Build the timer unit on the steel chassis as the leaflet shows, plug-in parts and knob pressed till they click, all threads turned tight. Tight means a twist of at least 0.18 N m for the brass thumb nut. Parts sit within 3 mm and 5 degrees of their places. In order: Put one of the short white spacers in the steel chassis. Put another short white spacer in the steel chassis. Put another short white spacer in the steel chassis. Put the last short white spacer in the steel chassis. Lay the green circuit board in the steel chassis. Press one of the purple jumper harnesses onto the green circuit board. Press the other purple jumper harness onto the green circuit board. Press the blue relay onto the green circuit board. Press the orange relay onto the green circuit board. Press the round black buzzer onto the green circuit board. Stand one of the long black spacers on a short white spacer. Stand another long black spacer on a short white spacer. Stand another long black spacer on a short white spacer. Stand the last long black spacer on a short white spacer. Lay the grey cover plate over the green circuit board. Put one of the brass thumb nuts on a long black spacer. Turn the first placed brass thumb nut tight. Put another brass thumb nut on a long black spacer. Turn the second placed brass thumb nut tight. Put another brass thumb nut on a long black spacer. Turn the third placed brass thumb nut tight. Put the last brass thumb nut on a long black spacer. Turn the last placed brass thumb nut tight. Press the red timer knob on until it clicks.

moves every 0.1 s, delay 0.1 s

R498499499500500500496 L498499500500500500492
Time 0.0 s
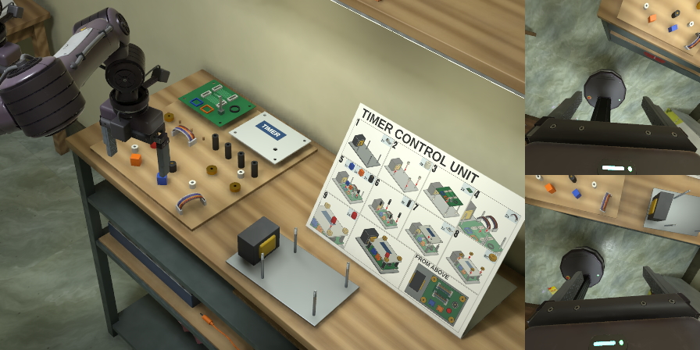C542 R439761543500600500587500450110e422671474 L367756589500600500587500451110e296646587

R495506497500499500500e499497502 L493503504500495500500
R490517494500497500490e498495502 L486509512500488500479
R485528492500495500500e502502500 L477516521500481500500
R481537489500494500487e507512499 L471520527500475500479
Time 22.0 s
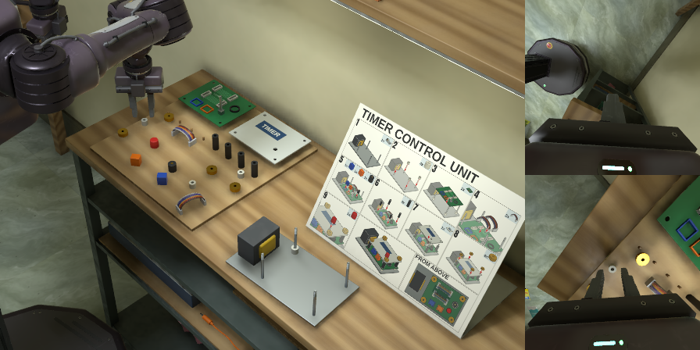C542 R424820658500600500600500500030e450715597 L367798687500600500535500594000e301694679

R500512499499499500500
R500514499
R500512499500500500469
R501506499
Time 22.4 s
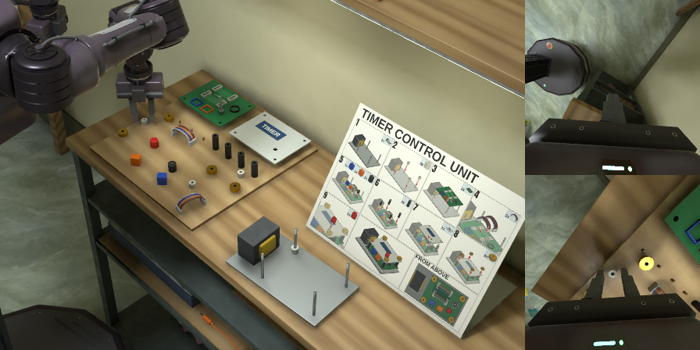C542 R424826658500600499600500501030e448718598 L367798687500600500535500594000e301694679

R500502498
hold
hold
hold
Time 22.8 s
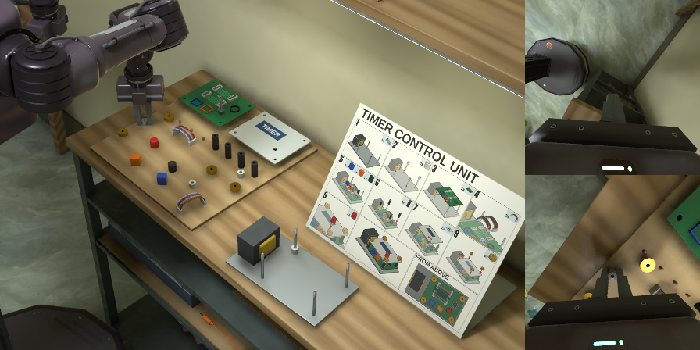C542 R424826658500600500600500501014e448719598 L367798687500600500535500594000e301694679

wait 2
R501486498
R502472497e506483498
R505462493e511476493
R509457487e516473488 Le503501501
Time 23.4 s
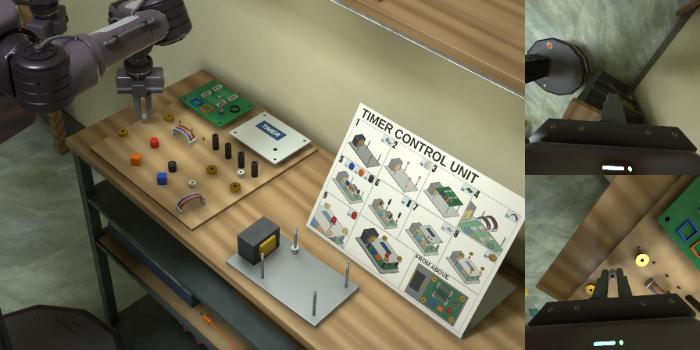C542 R425816657500600500600500501014e451712596 L367798687500600500535500594000e301694679

R517459479
R524466472
R529477466
R532486463
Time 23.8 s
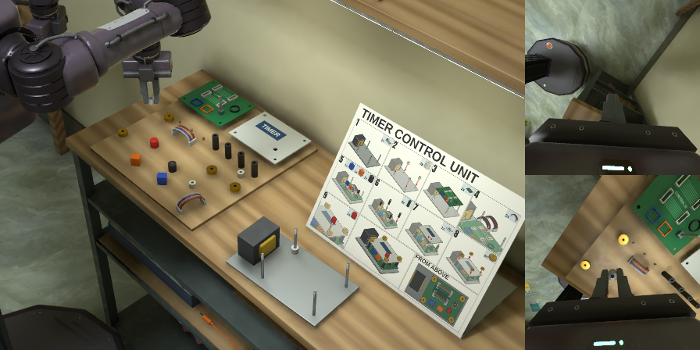C542 R435801646500600500600500501014e463702583 L367798687500600500535500594000e301694679

R533494461e524492462
R534499460e521493461
R534500461e518496461
R534500461e515498461
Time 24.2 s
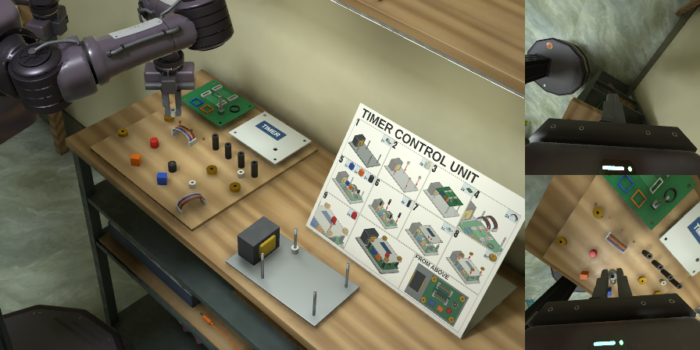C542 R450800628500600500600500501014e473699565 L367798687500600500535500594000e301694679

R534499460
R533499460
R533500461
R533500461
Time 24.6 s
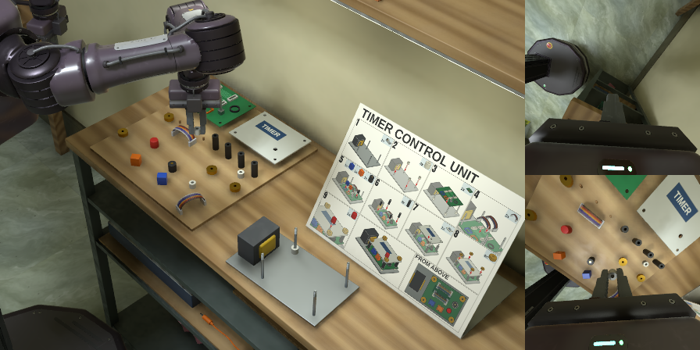C542 R465800611500600500600500501014e478699545 L367798687500600500535500594000e301694679

R534499461500500499500e501499461
R534499461
R533500461
R533500461
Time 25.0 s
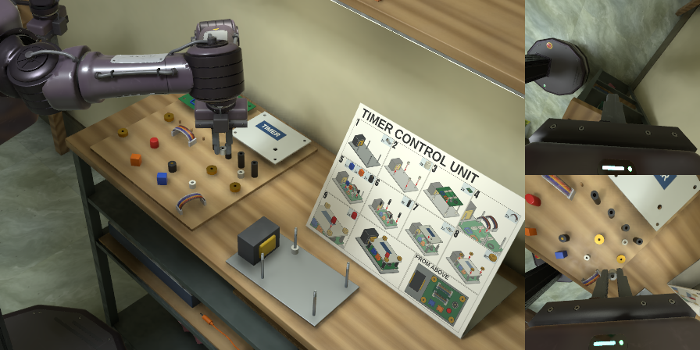C542 R480800594500600500600500501014e477701526 L367798687500600500535500594000e301694679

R533499461
R533499461
R533499462
R533500462
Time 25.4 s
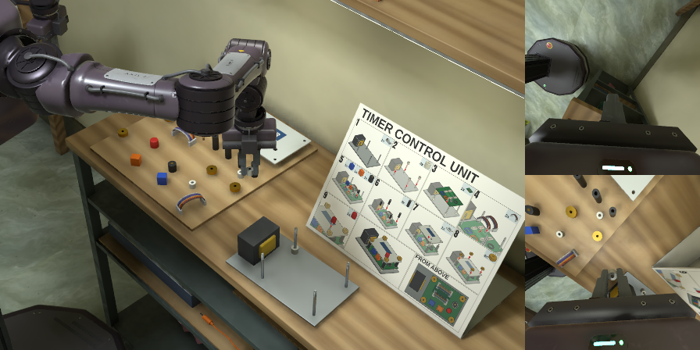C542 R493800578500600500600500501014e474704514 L367798687500600500535500594000e301694679

R533499462
R533499461
R533499461
R532499462
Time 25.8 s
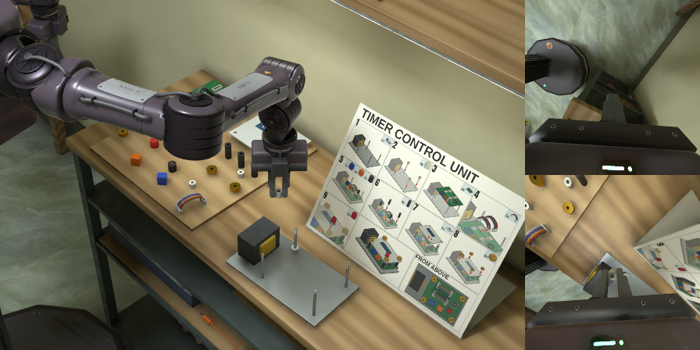C542 R510800559500600500600500501014e469708502 L367798687500600500535500594000e301694679

R532499462
R533499462
R533499462
R532498462
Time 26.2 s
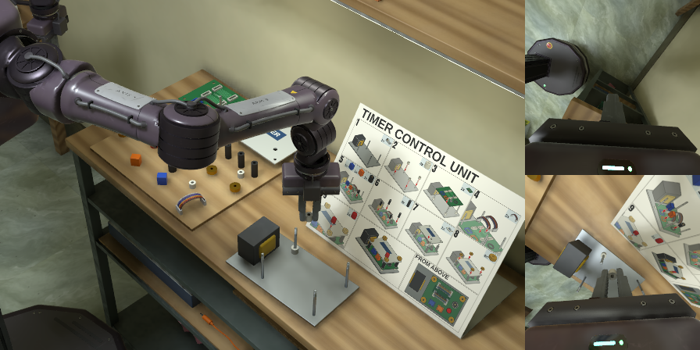C542 R523800544500600500600500501014e468709500 L367798687500600500535500594000e301694679

R532498463
R530499465
R524500471
R517501479
